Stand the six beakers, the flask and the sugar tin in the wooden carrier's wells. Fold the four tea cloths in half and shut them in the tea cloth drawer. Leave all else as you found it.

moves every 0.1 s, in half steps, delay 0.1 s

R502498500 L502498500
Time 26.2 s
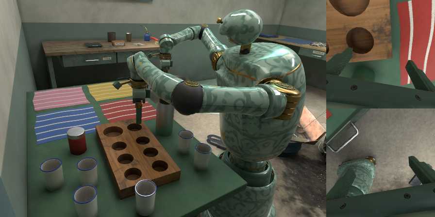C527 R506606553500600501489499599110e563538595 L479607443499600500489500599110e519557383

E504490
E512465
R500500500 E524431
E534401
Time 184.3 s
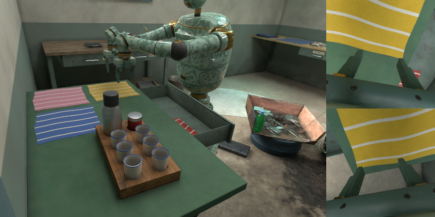C527 R427602574500600500413499451070e453567638 L451602532500600499587500549070e519551508

hold
hold
hold
hold
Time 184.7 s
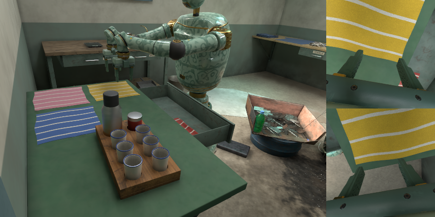C527 R426602576499600500413499451070e452567641 L450603534500600500587500549070e518551511

R498504499 L496504499
R494510494 L494510494
R488522485500502500500 L486522485500502500500
R482534484 L479532480
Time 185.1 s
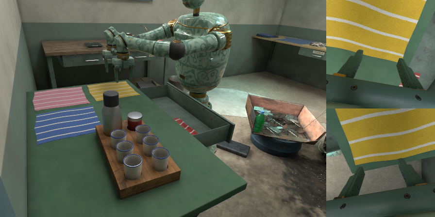C527 R426603575500600500413499451070e453568640 L449604534500600500587500549070e518552511

R479544480500504500500 L473540479500504500500
R479548480 L473546479
R486548485500502500500 L480546485499502502500
R492544491 L489546490
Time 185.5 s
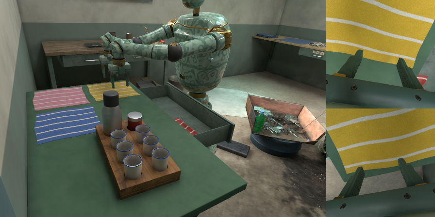C527 R421612571500600500412500453070e456570634 L444612529501600500588499547070e515555517

R495538496 L496538494
R498532499 L498532499
R500522500 L500522500
R502512501 L500512500
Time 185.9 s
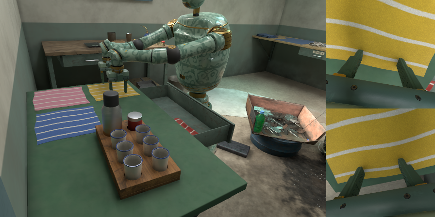C527 R420620570500600500412500453070e458573631 L442620527500600500588500547070e514559521

R502504501 L500504500
hold
hold
hold
hold
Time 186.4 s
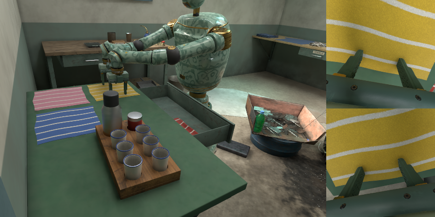C527 R420622570500600500412500453070e458574631 L442622527500600500588500547070e514560521

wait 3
R500500500
R500502500 L502502501
R502504501 L502504501
R502506501 L500506500
R502506501 L500506500
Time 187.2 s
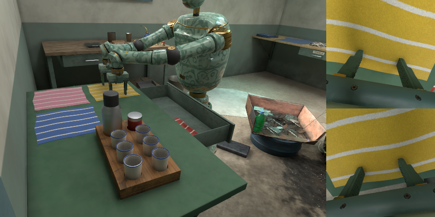C527 R420623570500600500412500453070e458574631 L442623527500600499588500547070e514560521

R500508500
hold
R500506500
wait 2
R500506500500500500494 L500506500500500500494
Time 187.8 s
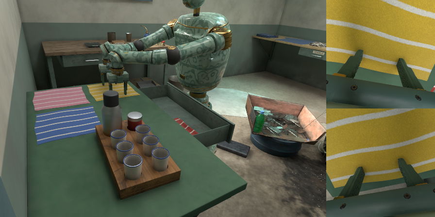C527 R420623570500600500412500453070e458574631 L442623527500600499588501547070e514561522

hold
L502504501
hold
R502504501498500499493 L500506500503500499494
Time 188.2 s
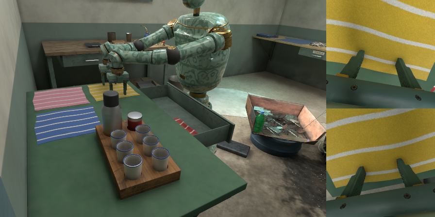C527 R420623570499600500412500453065e458574631 L442623527500600499588501547064e514561521

hold
L500506500500500500497
R500506500
R500506500500500500495 L502504501500500500496
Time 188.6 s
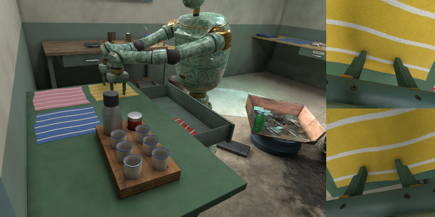C527 R420623570500600500412499453058e458574631 L442623527500600500588500547056e514561522

hold
hold
R500504500 L502506501
R500504500500500500493 L502506501501500498494
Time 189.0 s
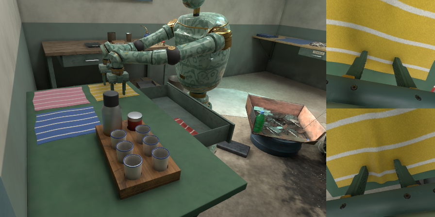C527 R420623570500600500412500453053e458574631 L442623527500600499588501547053e514561521

hold
hold
R500506500
R500506500500500500494 L501506498502500501493
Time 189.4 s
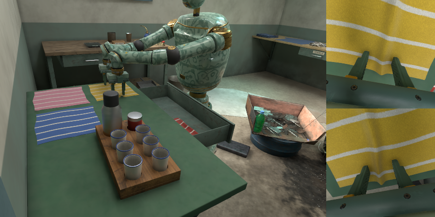C527 R420623570500600500412500453047e458574631 L442623528500600499588500547047e514561522

hold
hold
hold
R500504500500502500493 L500506500501500498494
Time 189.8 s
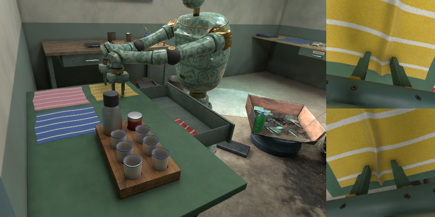C527 R420623570500600500412500453042e458574631 L442623527499600500588501547041e514561521

hold
R500506500 L502506501500500500500
hold
R500506500500500500494 L502504501500500500494
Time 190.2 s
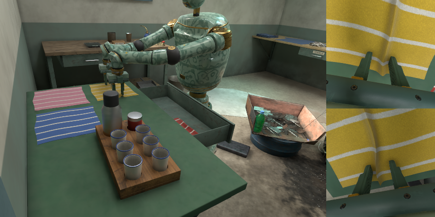C527 R420623570499600500411500454035e458574631 L442623527500600500588501547035e514561521

L502506501
hold
hold
R500504500500500500493 L500506500501500498494
hold
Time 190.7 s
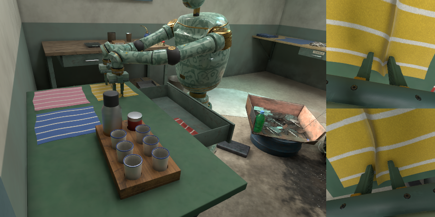C527 R420623570499600500411500454030e458574631 L442623527499600499588501547029e514561521

R500506500
hold
R500506500499500497494 L502506501500500500494
hold
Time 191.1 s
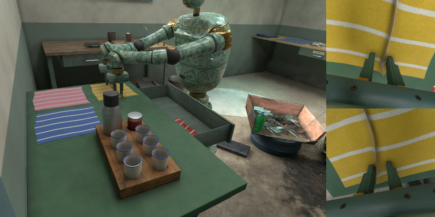C527 R420623570499600500411500454018e458574631 L442623527500600499588500547018e514561522

R499506502500500500500
hold
R499506502500500500494 L502506501503500499493
hold
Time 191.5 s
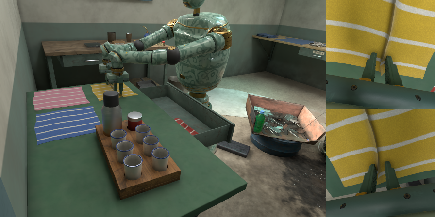C527 R420623570500600500411500454018e458574631 L442623527500600499588501547018e514561521

L500506500500500500500
hold
R502506501500500500495 L501506498500500500496
hold
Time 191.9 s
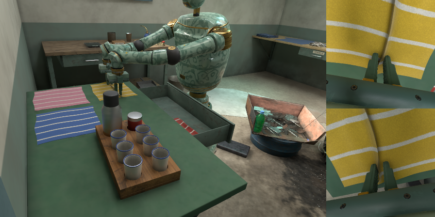C527 R420623570500600500411500453008e458574631 L442623528500600499589501546008e514561521

L501506498
hold
R499506502
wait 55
R499502502 L501502498
R499498502 L501496498
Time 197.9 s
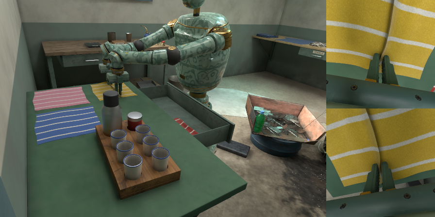C527 R420623570500600500412499453008e458574631 L442623528500600500589501546007e514561521

R500488500 L499488497500500500495
R500478500 L500478500
R500472500500500500495 L501472503
R501472503 L502470501
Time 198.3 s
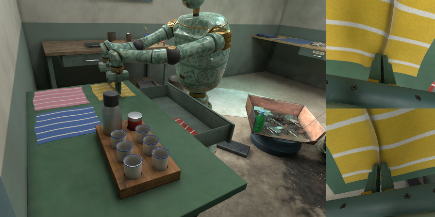C527 R420620570500600500411500453005e458573631 L442620527500600500589500546002e514560520

R502472501 L500472500
R500474500 L500474500
R500480500 L502482501
R502488501 L502488501
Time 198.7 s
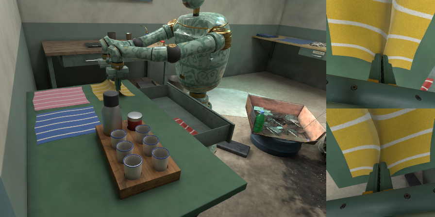C527 R420615570500600500411500454002e457571632 L442614527499600500589501546002e514557519

R502494501
hold
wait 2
R500496500 L502494501
R502490501 L502488501
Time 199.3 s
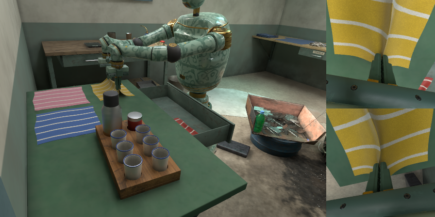C527 R420614570500600500411500454002e456570632 L442613527500600500589500547002e514557519

R502478501 L500478500
R501470503 L500472500
R500462500 L502464501
R502460501 L502460501
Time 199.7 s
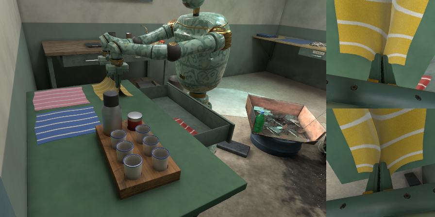C527 R420610570500600500411500454002e456568632 L442609527499600500589501546002e514555518

R502458501 L502456501
R504460501 L504458501501500498500
R508460501 L508460501
R515462499500498500500 L517464499
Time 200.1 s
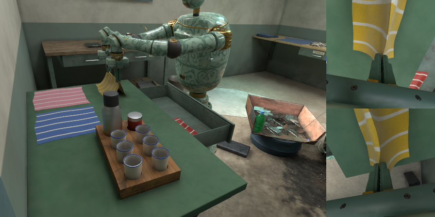C527 R420602570500600500411500454002e454564632 L442601527500600500589500546002e514550517

R528468499500496500500 L530470499500498500500
R541474497501496498500 L542476499500496500500
R549480497501496498500 L551484498501496498500
R556486497 L558488498
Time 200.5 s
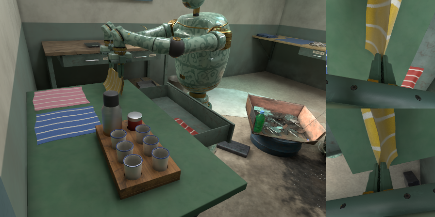C527 R425595570500600500412500452002e453561634 L448595527499600499588501548002e518548510

R562492497500498500500 L563494500501498498500
R566498497e492488516 L566498499501498498500
R566500497 L566502497
R566502497501500498500 L569502495
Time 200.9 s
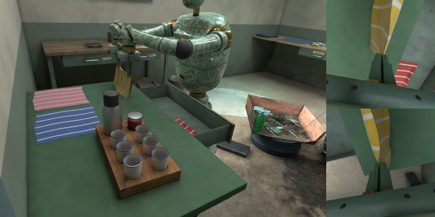C527 R436593569499600500413499451002e451560637 L458593527500600499587501549002e526548500

R566502497 L569504495
R565500496 L567504495
R567500495 L566504497
R566502497 L568504497
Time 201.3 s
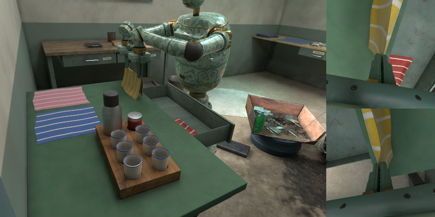C527 R451594568500600500413500451002e450558638 L474594526500600500587500549002e536547491

R564504498e503504491 L566504497
R559506499 L564506498
R554514503 L556512502
R546520509 L549518506
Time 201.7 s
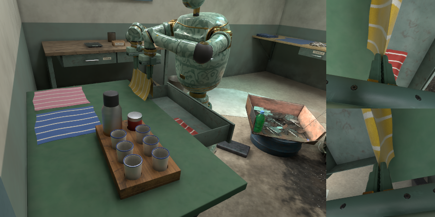C527 R464595568500600500413500451002e451559636 L487595526500600500587500549002e546547485

R536526512 L539526511
R525528513 L530528512
R516518508 L516518508
L508506503
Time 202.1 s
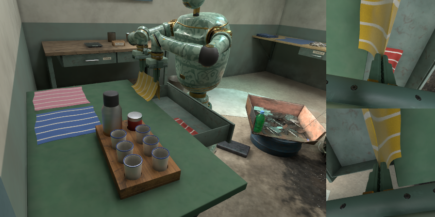C527 R472600570500600500413500451002e452562637 L495600528500600500587500549002e551550483

L502500501
hold
hold
hold
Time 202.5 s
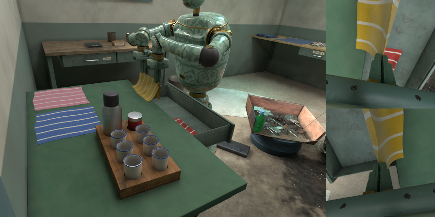C527 R473601570500600500413500451002e452562637 L496601528500600500587500549002e552550483

hold
R501516503 L504516501
R501534503499500502500e509534503 L505532504499500502500
R496546499e514544502 L500544500
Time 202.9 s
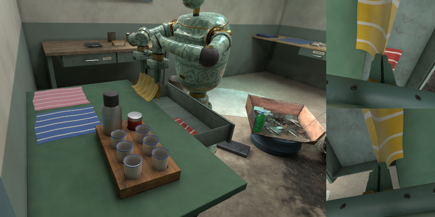C527 R473602570500600500413500451002e452563637 L496602528500600500587500549002e552551483

R491546495499500504500e516544503 L493546496499500502500
R487546494499500504500 L489546494497500503500
R487546494499500504500 L487546494
R491546495498500506500 L489546494498500506500
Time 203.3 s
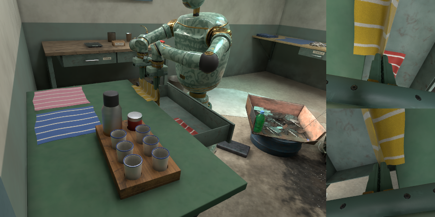C527 R471612569498600499413498451002e455572638 L495611528499600499587501549002e552558484

R495546496496500507500 L495548496498500506500
R500544500496500507500 L501544498496500507500
R503542503496500507500 L503542503496500507500
R508538507496500507500e519538513 L508538507496500507500
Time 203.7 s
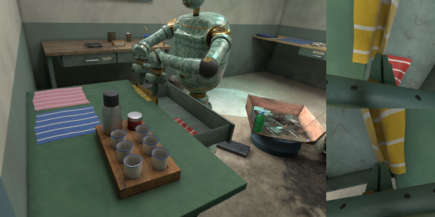C527 R470622568495600497413494451002e458580639 L494621526496600497587505549002e554564485

R514534509496500507500 L515534507496500507500
R520528511496500507500 L518530508497500509500
R522526511497500509500 L522526511497500509500
R522524511497500509500 L523524512496500507500
